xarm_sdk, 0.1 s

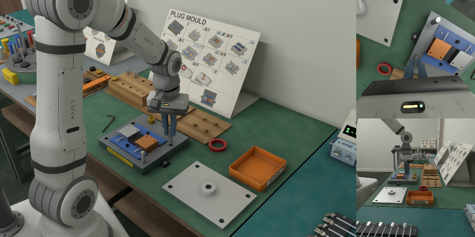R 415 151 81, 0 0 -100, -69 73 0, 11. Camera -23 -626 729, 43 71 -56, 84 -54 -4
arm.set_servo_cartesian([414.8, 150.5, 80.9, -179.9, -0.1, -136.7])
arm.set_gripper_position(83)

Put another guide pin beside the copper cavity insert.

arm.set_servo_cartesian([415.8, 151.7, 77.1, -179.9, 0.0, -136.7])
arm.set_gripper_position(0)
